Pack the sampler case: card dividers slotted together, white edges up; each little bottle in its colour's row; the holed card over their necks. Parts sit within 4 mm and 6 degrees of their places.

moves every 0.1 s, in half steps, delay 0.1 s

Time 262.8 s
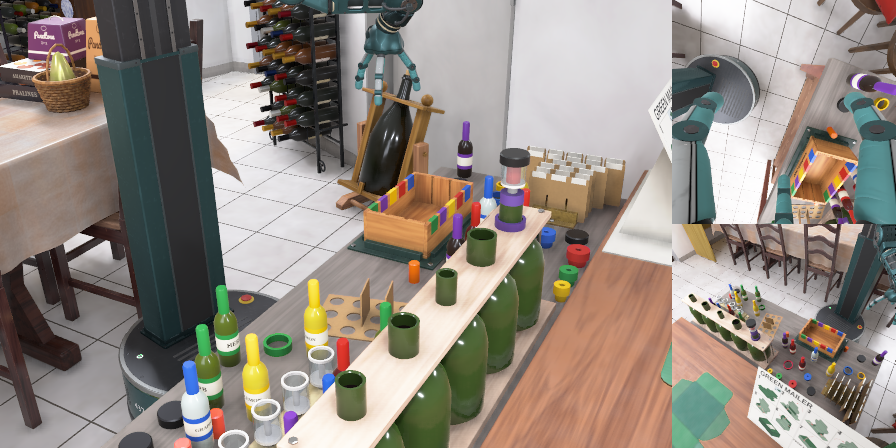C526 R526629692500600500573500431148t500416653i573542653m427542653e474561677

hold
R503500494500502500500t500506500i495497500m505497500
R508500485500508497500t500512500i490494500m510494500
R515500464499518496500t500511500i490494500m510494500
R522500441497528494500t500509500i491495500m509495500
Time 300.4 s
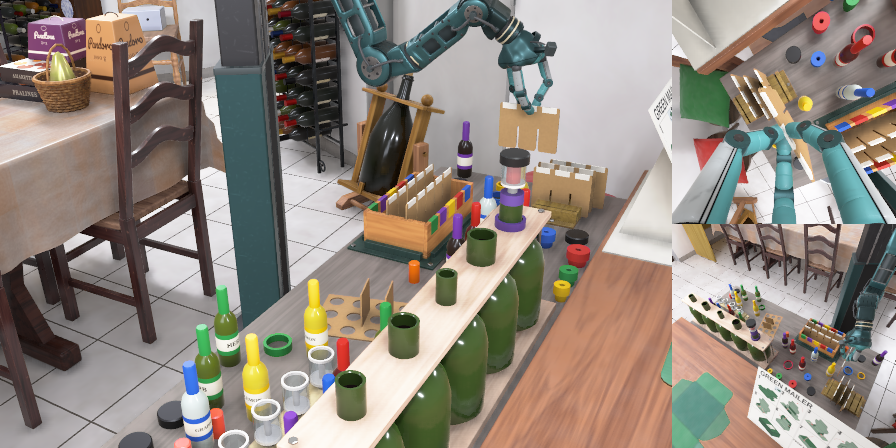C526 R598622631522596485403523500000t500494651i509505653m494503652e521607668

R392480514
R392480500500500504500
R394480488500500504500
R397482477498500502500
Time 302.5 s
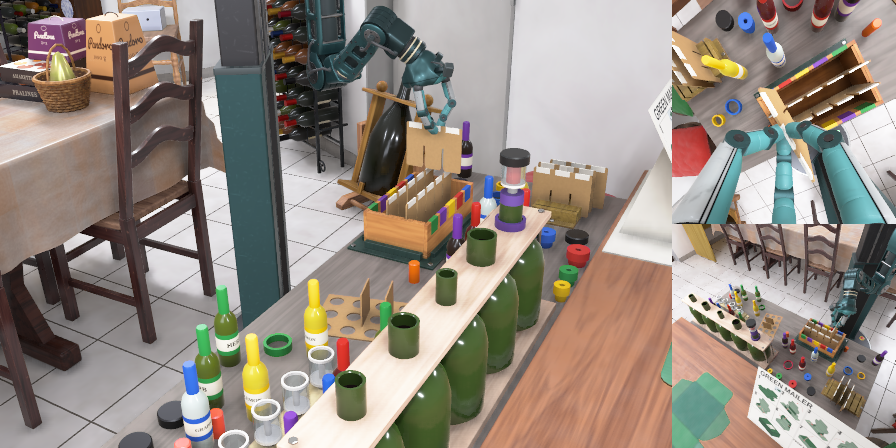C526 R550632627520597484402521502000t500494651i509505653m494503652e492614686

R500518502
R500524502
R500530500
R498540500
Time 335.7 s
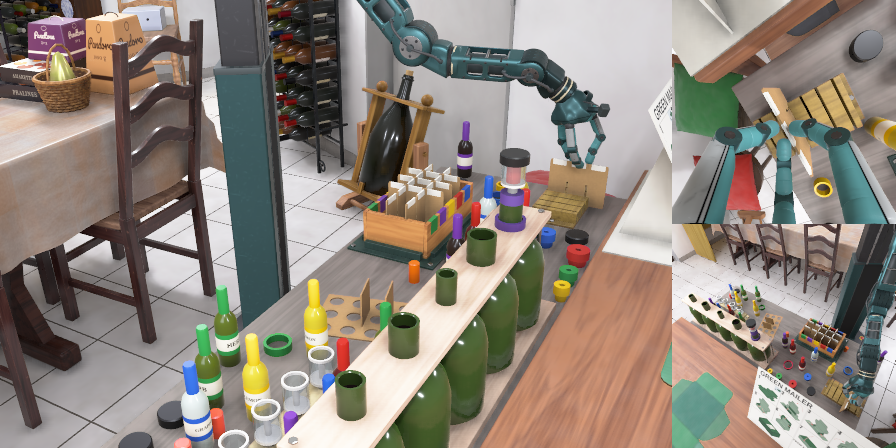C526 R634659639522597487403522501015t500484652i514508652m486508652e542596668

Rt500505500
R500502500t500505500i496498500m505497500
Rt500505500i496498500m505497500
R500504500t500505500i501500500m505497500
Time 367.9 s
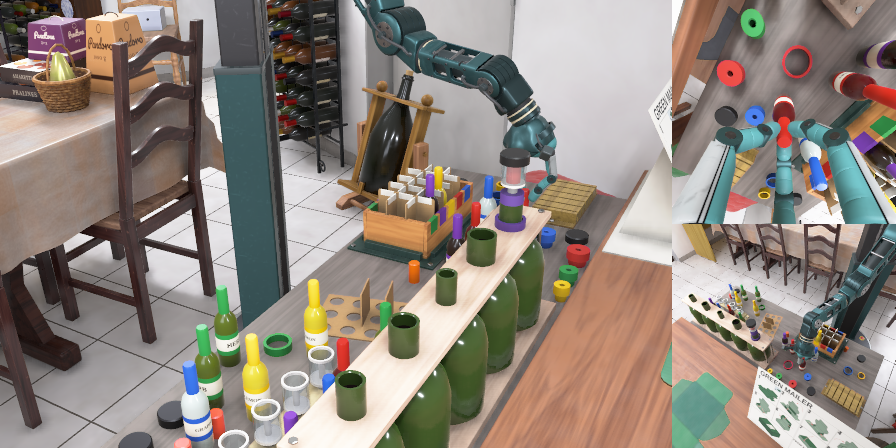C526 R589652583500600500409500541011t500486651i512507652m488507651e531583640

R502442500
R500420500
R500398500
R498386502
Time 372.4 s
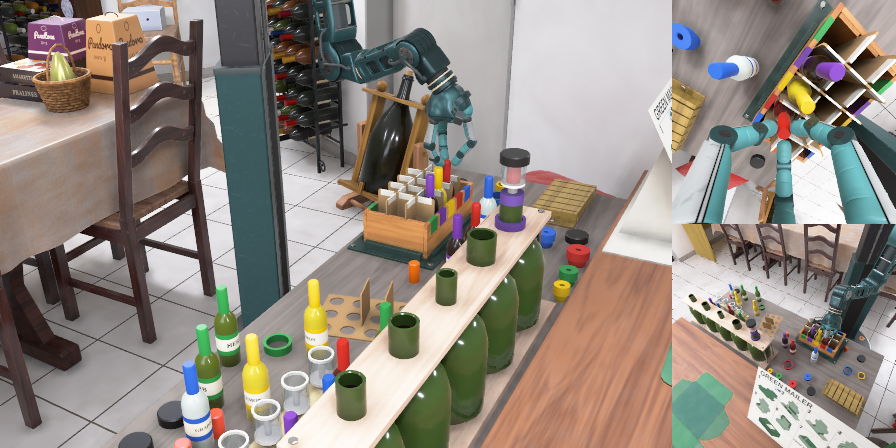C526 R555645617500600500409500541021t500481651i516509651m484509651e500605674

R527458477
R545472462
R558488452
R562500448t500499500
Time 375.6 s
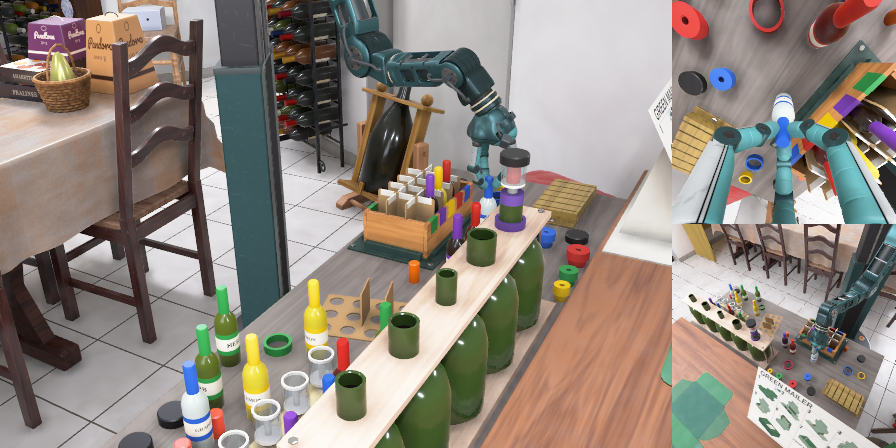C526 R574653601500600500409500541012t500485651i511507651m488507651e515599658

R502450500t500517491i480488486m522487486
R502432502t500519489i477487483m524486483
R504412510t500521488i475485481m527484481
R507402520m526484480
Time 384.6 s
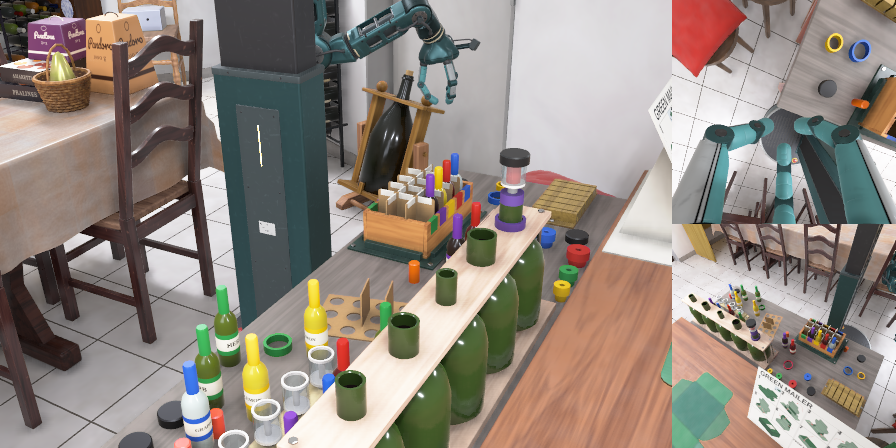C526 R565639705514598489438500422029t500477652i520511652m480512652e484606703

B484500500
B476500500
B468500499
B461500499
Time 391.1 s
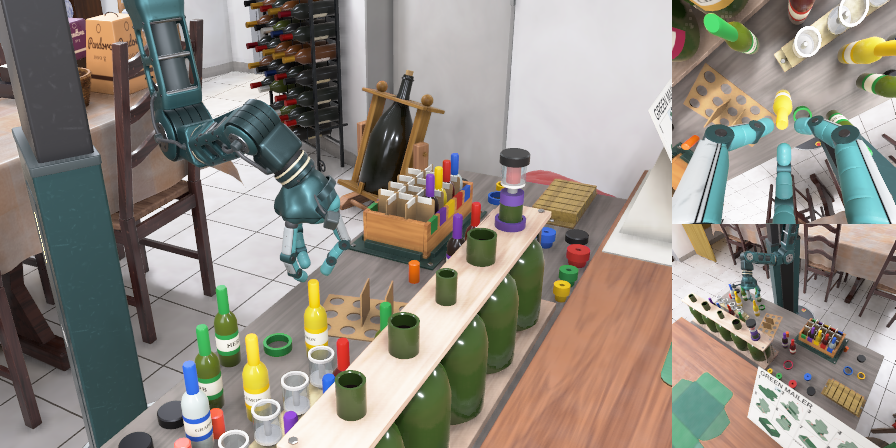C526 R486644501500600500400500508029t500477652i520511652m480512652e431604554

R502532501
R500528500
R500520500t500502500i499499500m502499500
R500512500t500504500i497498500m503498500
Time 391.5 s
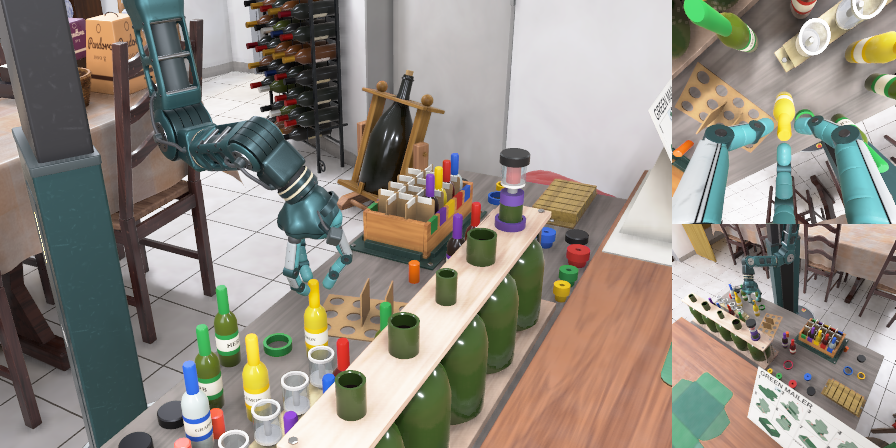C526 R486651501500600500400500508029t500477652i520511652m480512652e431605555

R500506500
Rt500504500i496498500m504498500
R500502500t500504500i496498500m504498500
R500502500t500504500
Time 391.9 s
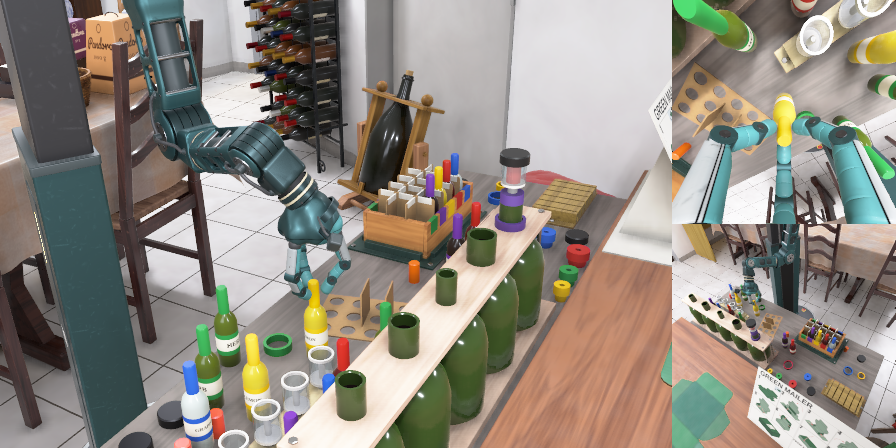C526 R486653501500600500400500508022t500481652i517510652m483510652e430605555

R500504500t500504500i496498500m504498500
Rt500499500i496498500m504498500
Rt500501500i499500500m501500500
Rt500509496i489494494m511494494
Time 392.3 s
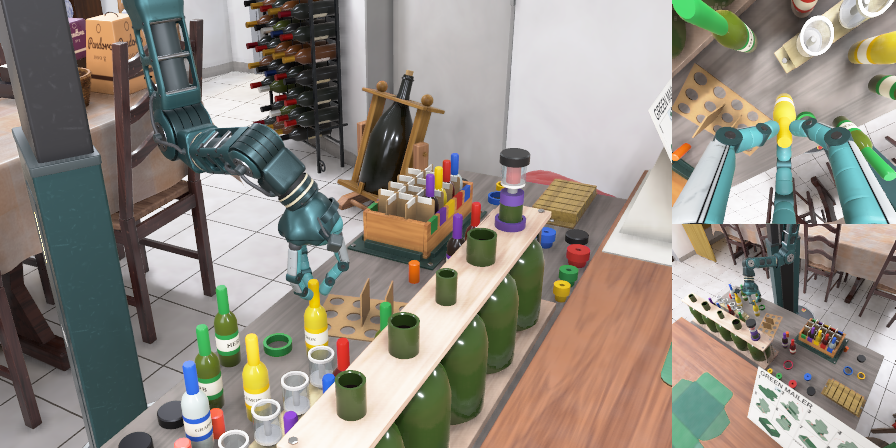C526 R486653501500600500400500508015t500484652i514508653m486508653e430605555

Rt500518491i479488486m521488486
R500498500t500523486i473484479m527484479
R500486500t500521487i474485480
R499468502i474485481m526485481
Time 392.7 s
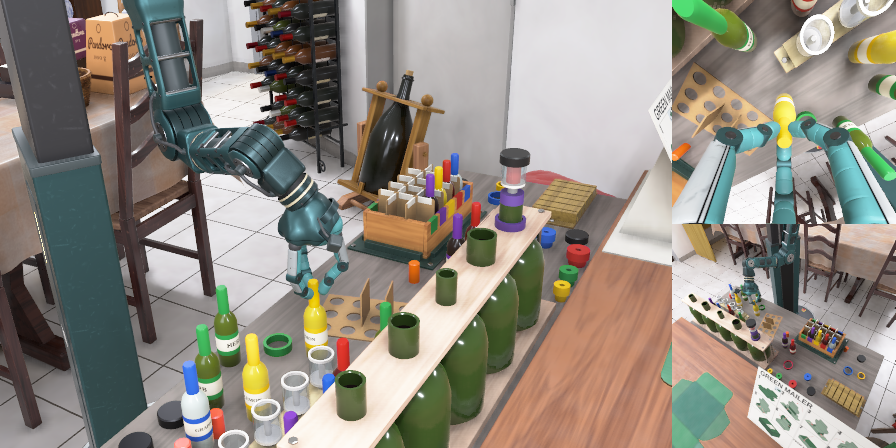C526 R486653501500600500400500508012t500486651i512507651m488507651e430605556

R502444505498494499500
R503428515500490500500
R507418533500486500500
R512422554500484500500
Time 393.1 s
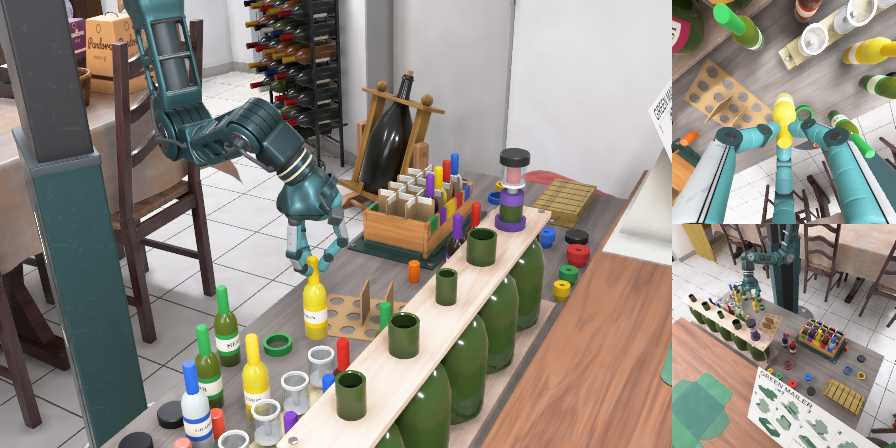C526 R487641503500600500400500503011t500486651i512507651m488507651e431604555

R518438580500482500500
R521458600502482501500
R525474611502482501500
R525480613502482501500
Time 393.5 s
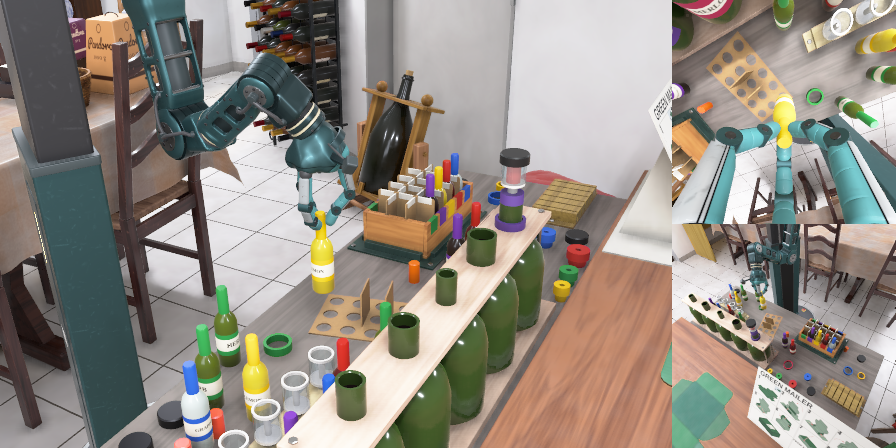C526 R490630520500600499400500491011t500486651i512507651m488507651e431605558

R530484614502480501500
R534484611500480500500
R536484610500482500500
R541484610503482499500
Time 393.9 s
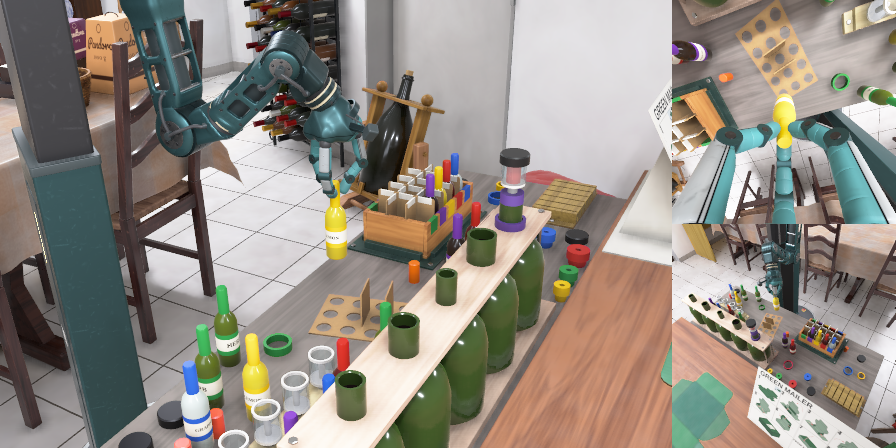C526 R498627546499600499403499476011t500486651i512507651m488507651e431606565

R547482607503482499500
R550482606503482499500
R553482604501480498500
R556484603500480500500
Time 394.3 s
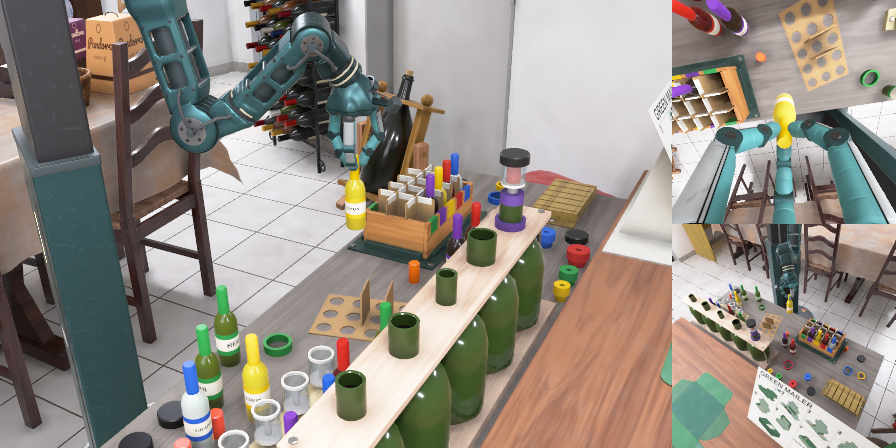C526 R506624566500600499406499465011t500486651i512507651m488507651e436605566

R560482600500482500500
R563482598503482499500
R567482595503480499500
R569484591503480499500
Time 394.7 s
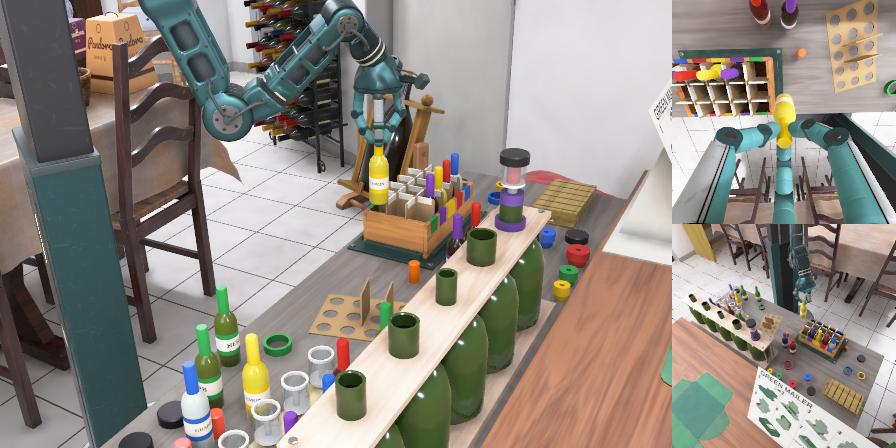C526 R519620586499600499412499452011t500486651i512507651m488507651e448602571

R572482591501482498500
R571482588501482498500
R565484578501484498500
R554490565501486498500
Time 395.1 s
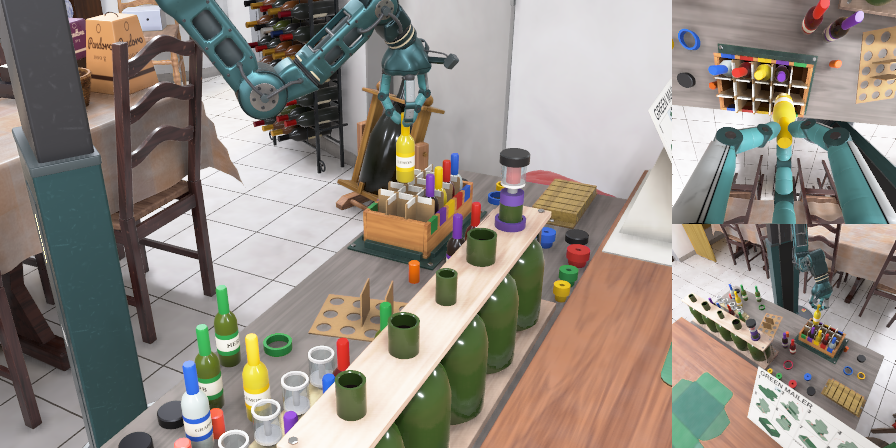C526 R533617605500600499419499441011t500486651i512507651m488507651e463595579

R538504543501490498500
R521518525501492498500
R507524508
R501520503
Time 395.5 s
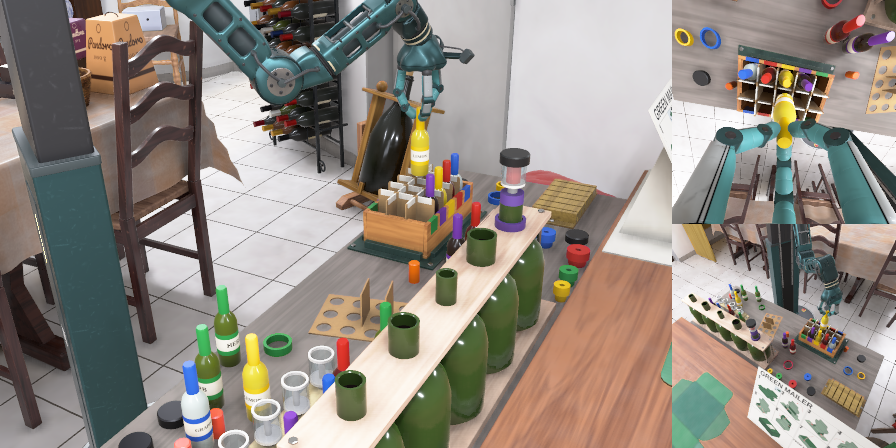C526 R540619613500600499423499436011t500486651i512507651m488507651e470589584

R500512500
hold
hold
hold
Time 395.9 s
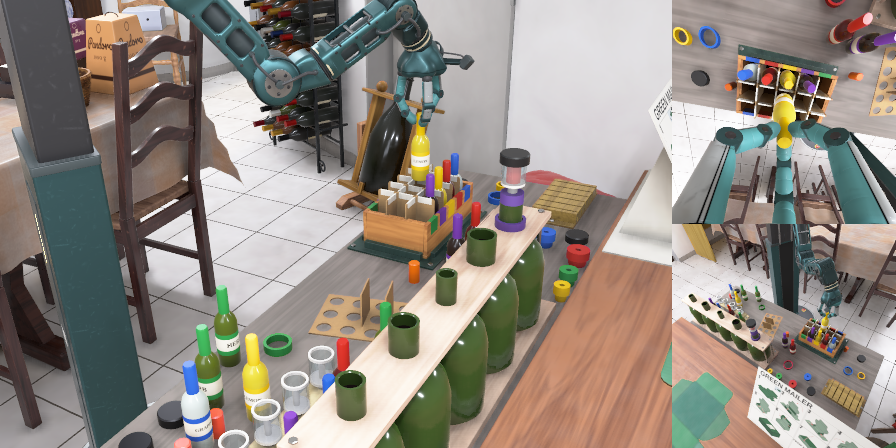C526 R540622613500600499424500436011t500486651i512507651m488507651e469590584

R501506498
R501516498
R500522500
R500524500
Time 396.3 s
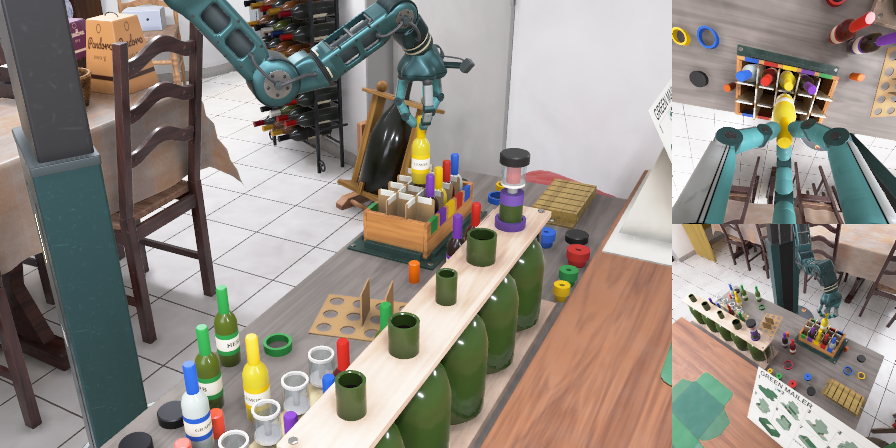C526 R540624613500600500423500436011t500486651i512507651m488507651e468590584

R500536500
R499552497
R498568499
R498578499
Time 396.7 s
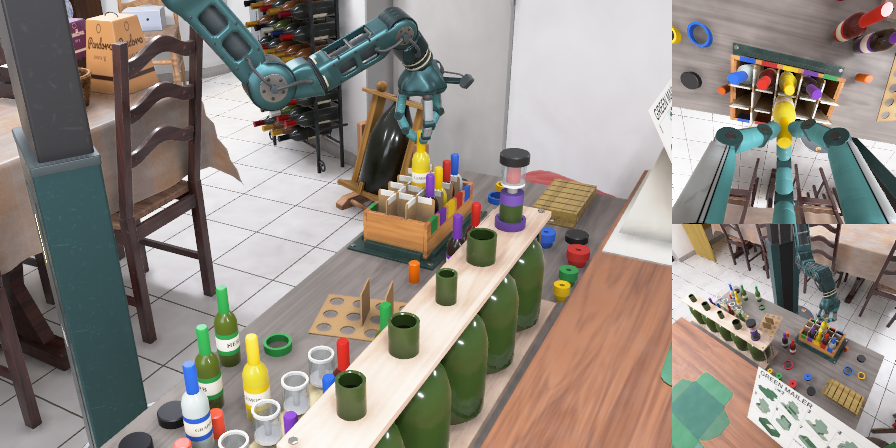C526 R540633613500600499424500436011t500486651i512507651m488507651e466592583

R498574499
R498566499500498500500t500516492i480488487m520488487
R500544500t500506497i493496496m507495496
R500528500t500499500i501500500m499500500
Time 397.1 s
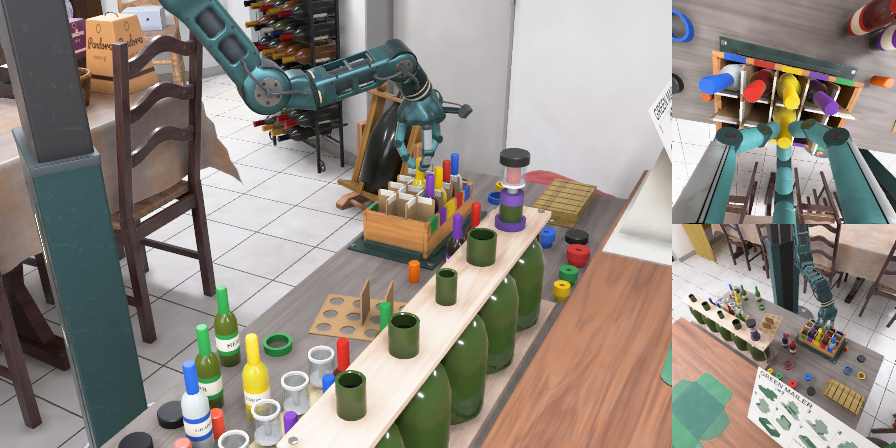C526 R540648613500600499424499435012t500486652i512507651m488507651e464593582

R500510500t500499500
Rt500499500i501500500m499501500
hold
Rt500500499
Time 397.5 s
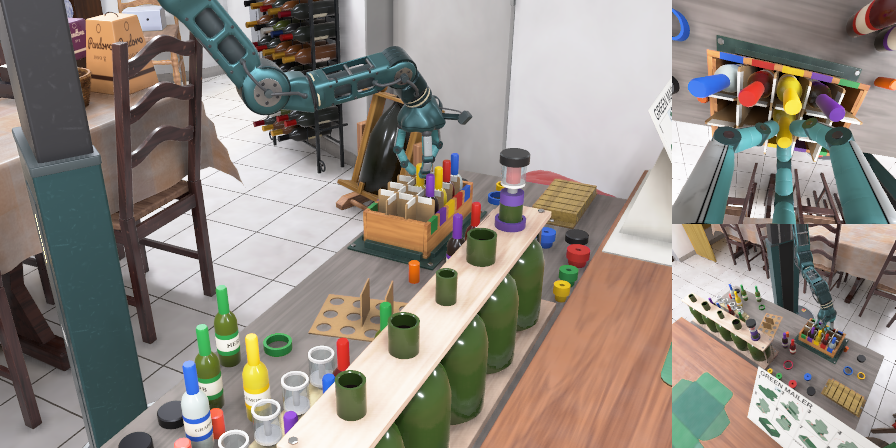C526 R540650613500600500424500435016t500484652i514508652m486508652e464593582

R500500500t500499499i501501499m499501499
R500486500t500497499i502501499m498501499
R498468499500502500500m498501500
R498448495500504500500t500496501i504502501m496502501
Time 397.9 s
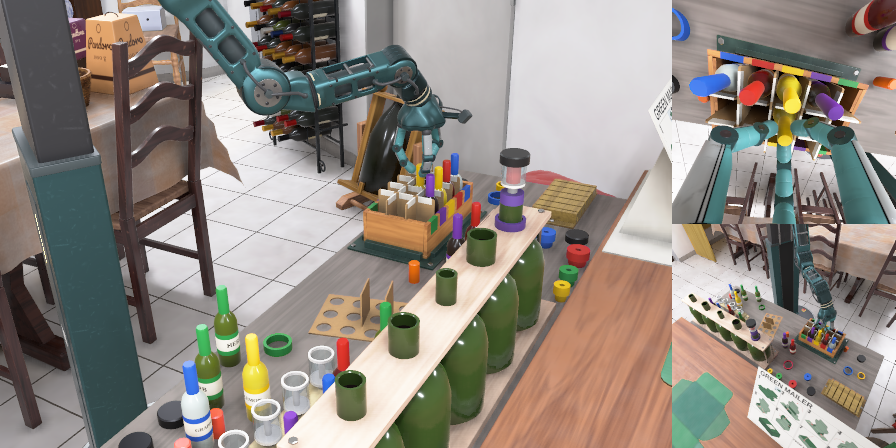C526 R540648613500600500424500435019t500482651i516509651m485509651e464594582

R493440487500506500500t500496501m496502501
R486444472500508500500i503502501
R475458453500510500500t500498501
R464478428499512502500
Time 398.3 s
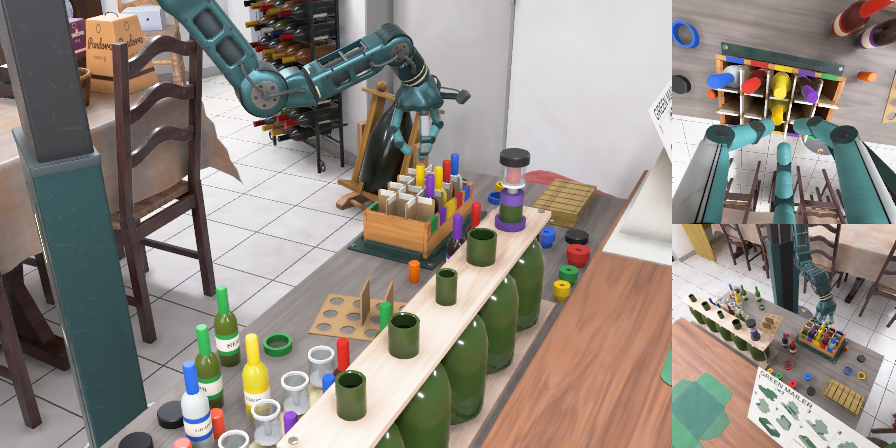C526 R538637609500600500421500439028t500478652i519511652m481511652e463594581

R455492410499512502500
R449500400499514502500
R447500396500514500500
R447502396500516500500
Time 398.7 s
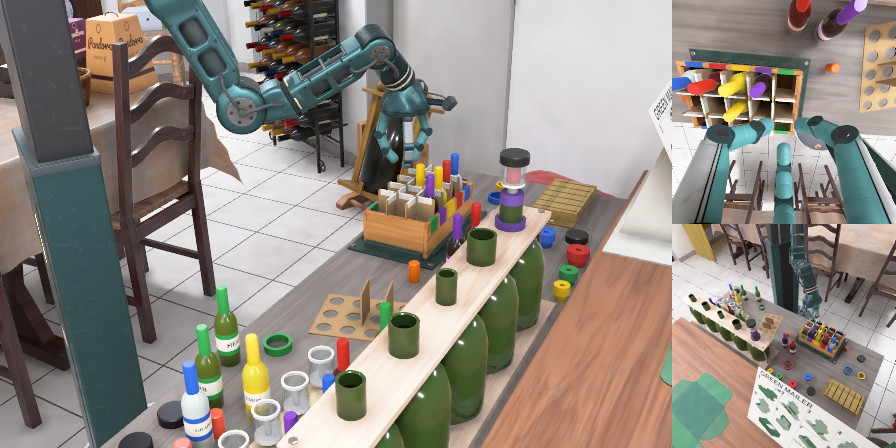C526 R529635590500600500416500446029t500477653i520511652m480511652e454599574

R446502398499516502500
R448502397499514502500
R448500397499514502500
R448502397499514502500
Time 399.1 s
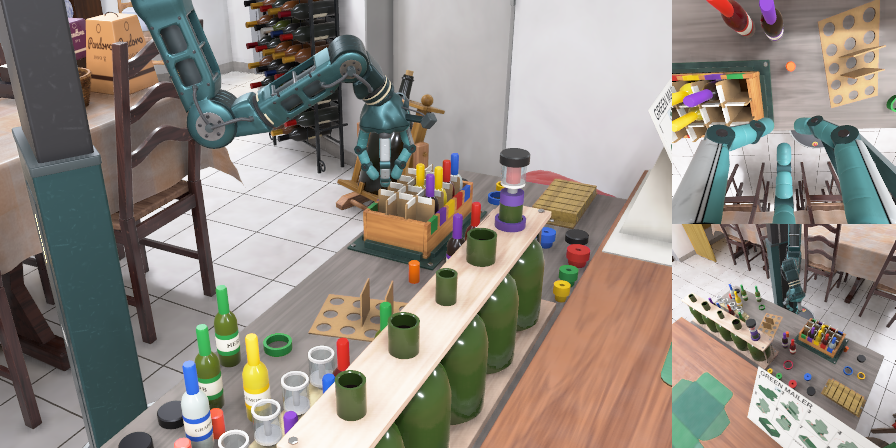C526 R518635569500600500410500455029t500477653i520511652m480511652e443603568

R448502397499514502500
R448502397499514502500
R447500399498516499500
R446500398498516499500
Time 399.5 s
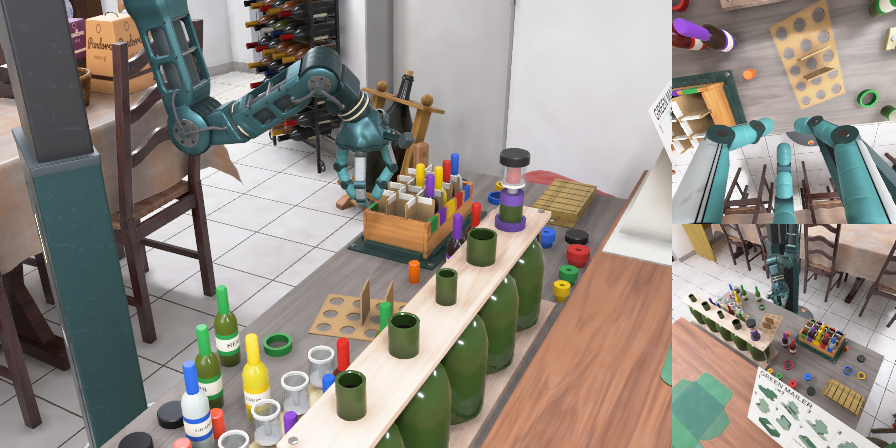C526 R506635545500600500406500466029t500477653i520511652m480511652e434605563

R447500396499516502500
R447502396499514502500
R448502397499514502500
R448502397499514502500
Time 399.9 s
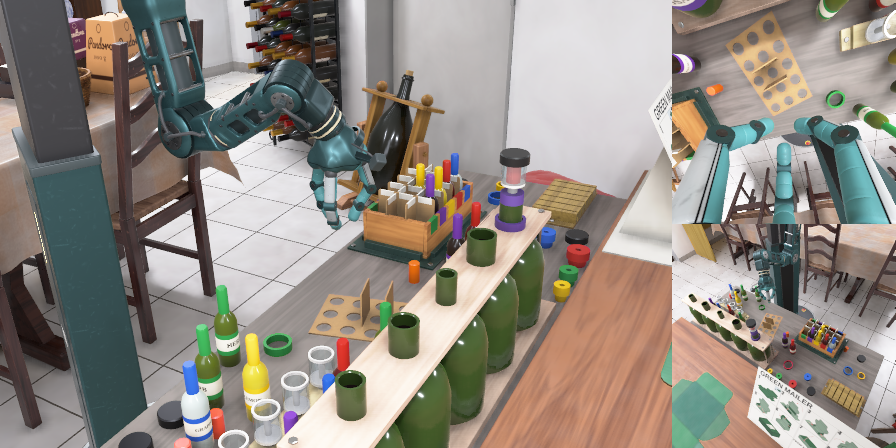C526 R496636527500600500403500475029t500477653i520511652m480511652e432605561

R448500397499516502500
R447500396497516501500
R447500396497514501500
R448500397499514502500
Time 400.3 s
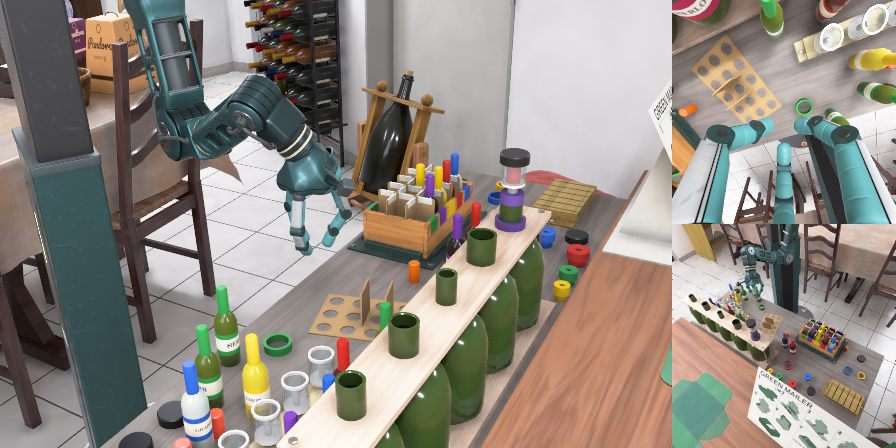C526 R485636506500600500401500486029t500477653i520511652m480511652e432604554

R448500397500514500500
R448502397500516500500
R448502397497516501500
R449500400497514501500
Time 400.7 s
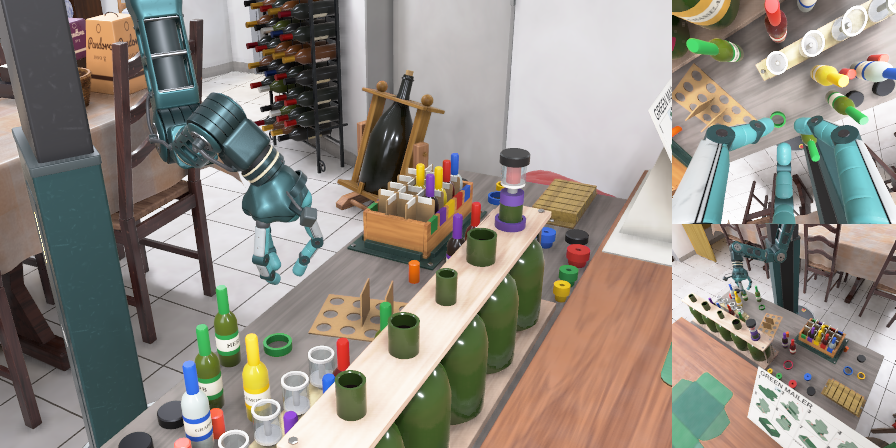C526 R475636485500600501400500497029t500477653i520511652m480511652e433601543

R453502409497512501500
R463516430499510502500
R475530450500510500500
R485534474500508500500
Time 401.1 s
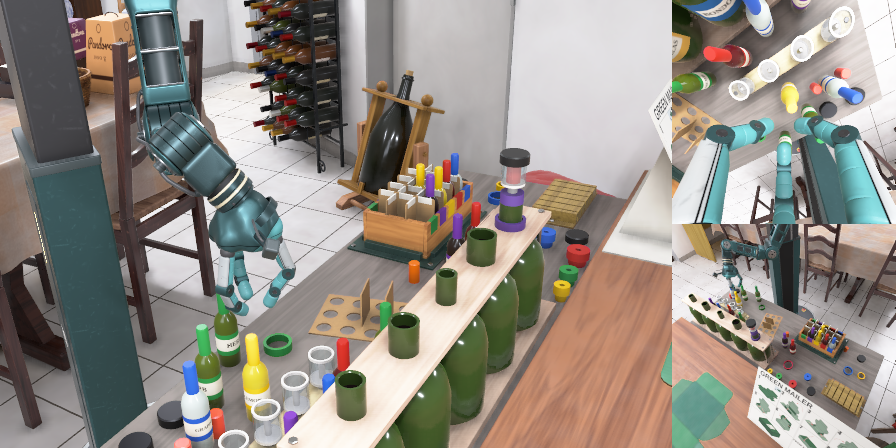C526 R466638468500600500400500505029t500477653i520511652m480511652e431597531

R493530487
R499520497497502501500
hold
hold
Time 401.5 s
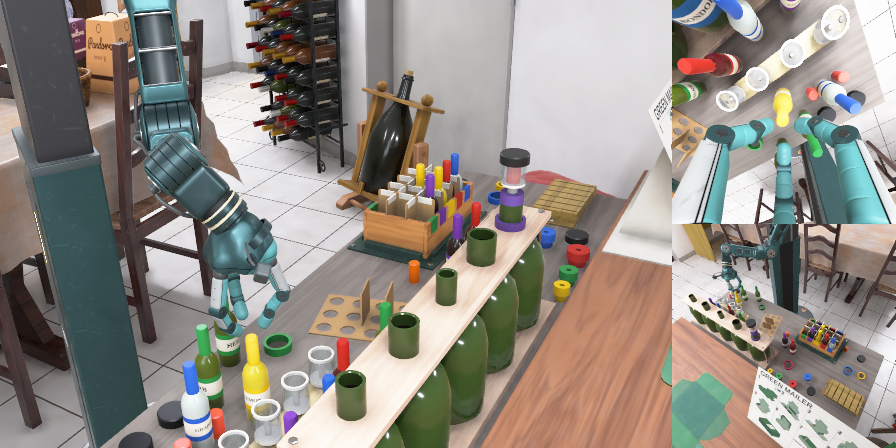C526 R464644465500600500400500508029t500477653i520511652m480511652e431596529

hold
R501512498
R505526496
R505534496
R501532498
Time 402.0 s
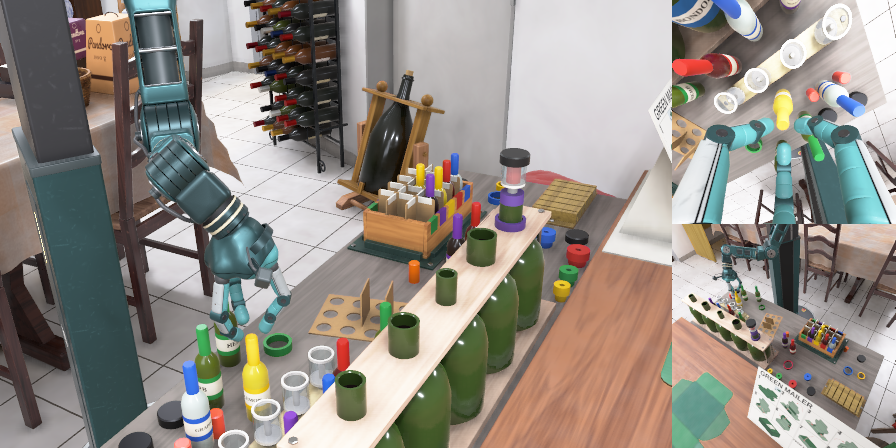C526 R465646465500600500400500508029t500477653i520511652m480511652e431596530

R500526500
R500520500t500503500i498499500m502499500
R500512500t500505500i496498500m504498500
Rt500505500
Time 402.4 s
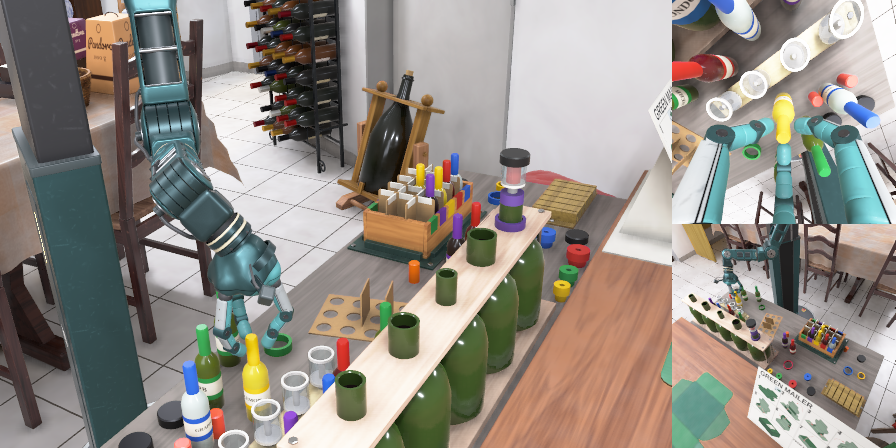C526 R465652464500600500400500508028t500478653i519511652m481511652e431596530

R500502500t500505500i496498500m504498500
R500502500t500505500i496498500m504498500
Rt500505500i496498500m504498500
R500502500t500501500i496498500m504498500
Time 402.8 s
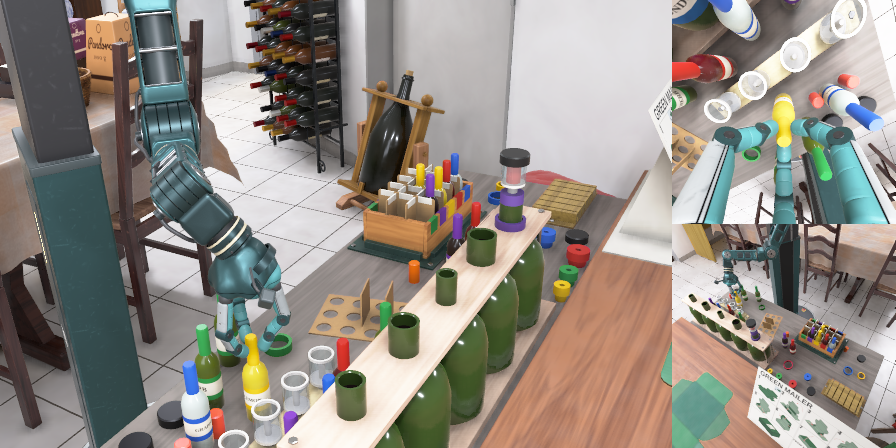C526 R465653464500600500400500508016t500485653i514508652m485508652e431596530

Rt500502499i499499499m502499499
Rt500510494i488493493m512493493
Rt500519489i479488485m522487485
R500502500t500524486i472484479m528484479
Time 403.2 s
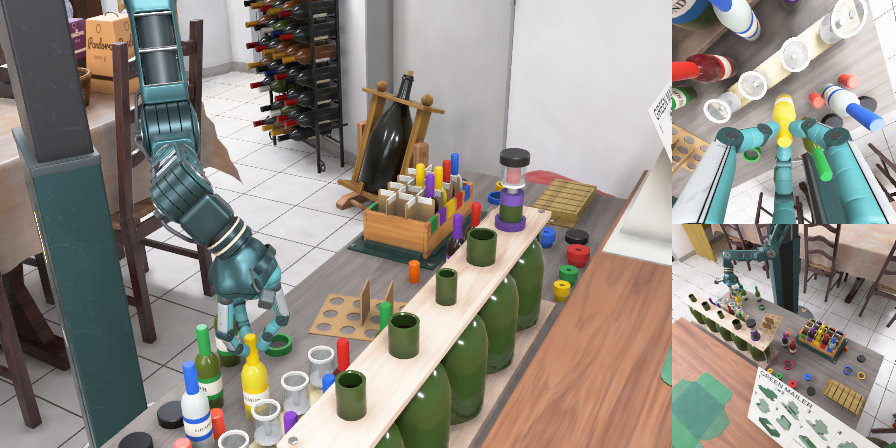C526 R465653464500600500400500508013t500486652i513507652m487508652e431596530

R500498500i473484480
R499486502t500522487
R499468502
R502444505500496500500
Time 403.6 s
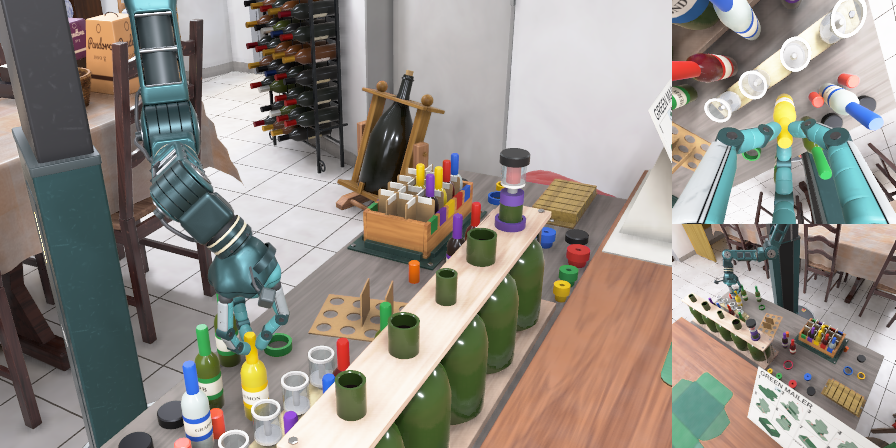C526 R465652464500600500400500508011t500487652i512507651m487507652e431596530

R501426514500490500500
R502420535500488500500
R501426557502488501500
R503444583502486501500
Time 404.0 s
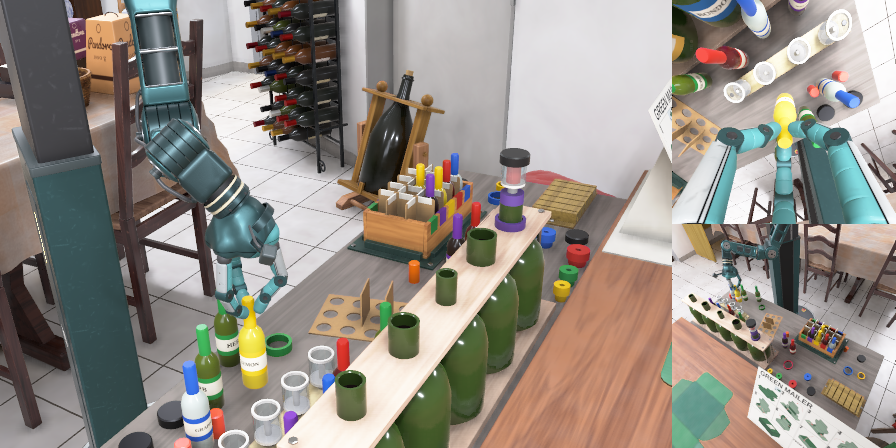C526 R465637469500600499400500502011t500487652i512507651m487507652e431597531

R504462602502484501500
R504478616503484499500
R505484618503484499500
R505488618502484501500
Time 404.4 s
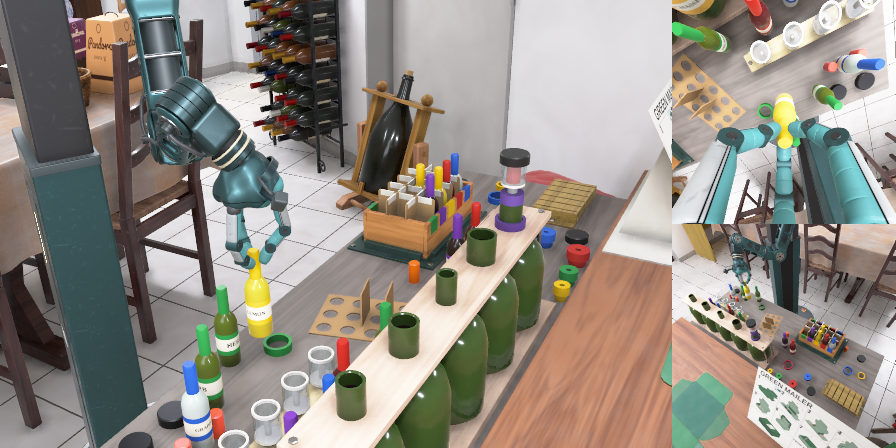C526 R466630490500600499400500491011t500487651i512507651m487507652e430601542

R507490617500484500500
R510490617502484501500
R515488617503484499500
R519488617503484499500
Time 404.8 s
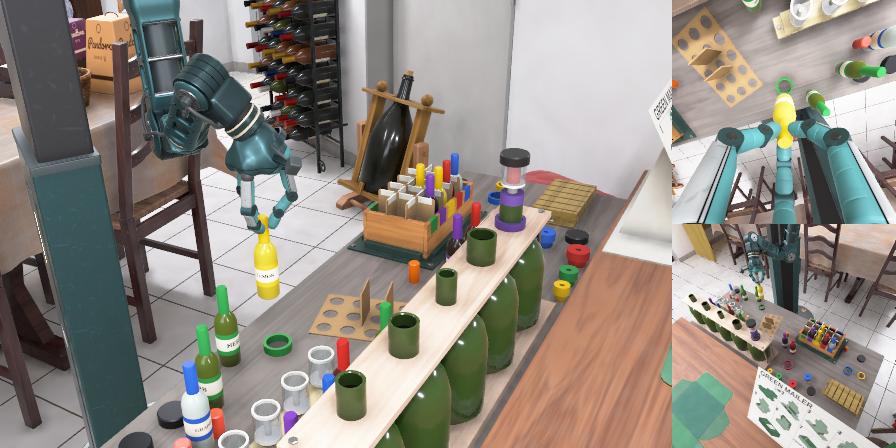C526 R468628514499600499402499480011t500487652i512507651m487507652e426605558

R524488615503486499500
R528488613502486501500
R534488611500484500500
R539488609501484498500
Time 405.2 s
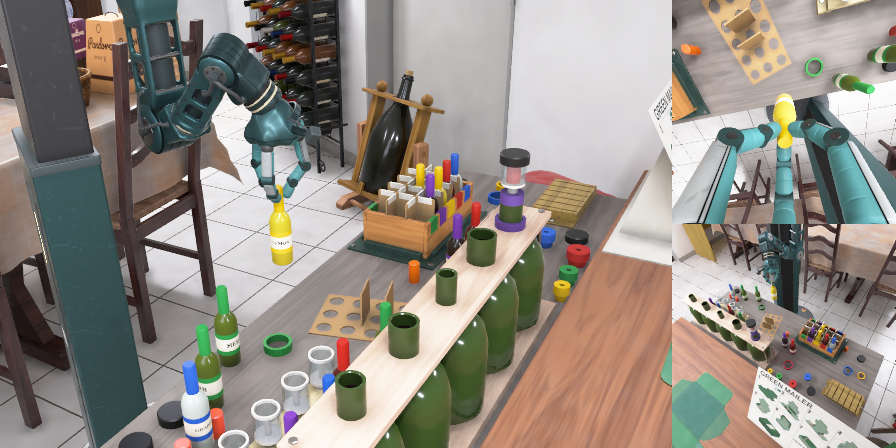C526 R474625540499600499405499468011t500487651i512507651m487507652e418606571

R543488610503484499500
R550488606503484499500
R555486604503484499500
R562486601501486498500
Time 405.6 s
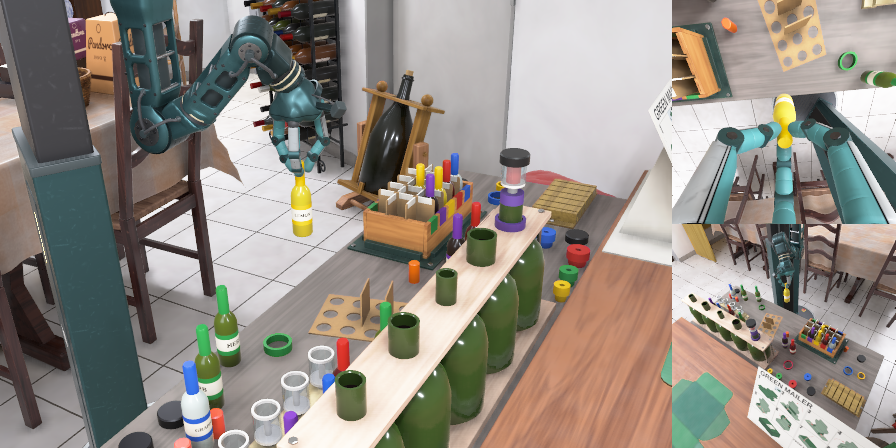C526 R483623562499600499410499457011t500487651i512507651m487507652e418606570

R566486601501486498500
R571488597503484499500
R574488594503484499500
R576488591501484498500
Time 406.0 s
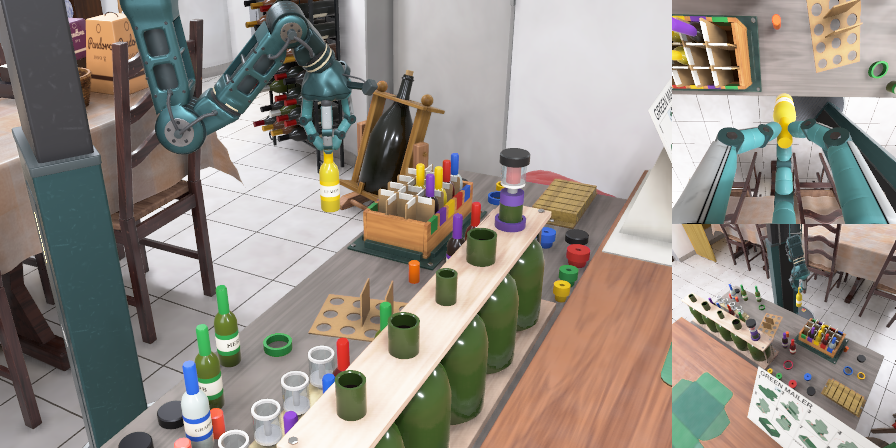C526 R495621579499600500414499449011t500487652i512507651m487507652e428606569

R579486590501484498500
R581486586503484499500
R583486583503484499500
R584486581501484498500
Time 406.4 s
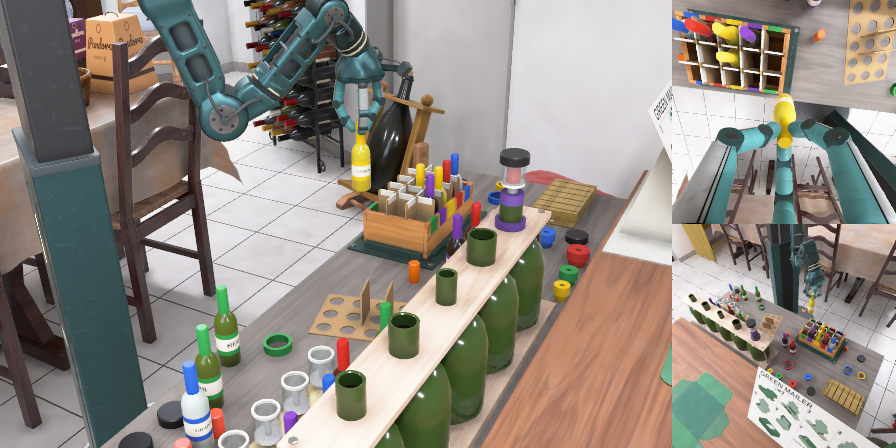C526 R511618598499600500420499440011t500487651i512507651m487507652e445603574

R582486580501486498500
R574488574501488498500
R561494560501488498500
R542506541501490498500
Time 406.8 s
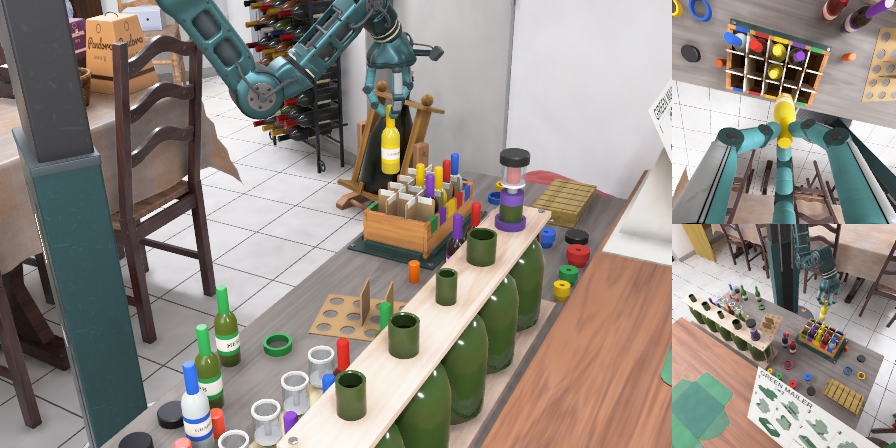C526 R526616614499600500427499432011t500487651i512507651m487507652e460595583

R524520522501494498500
R511524508
R504522502500498500500
hold
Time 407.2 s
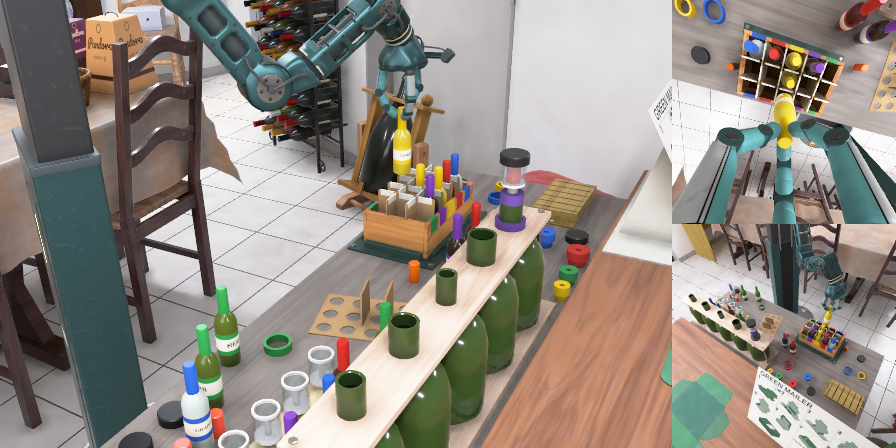C526 R531620618500600500429500429011t500487651i512507651m487507652e464593585

hold
R499498497501500498500
hold
hold
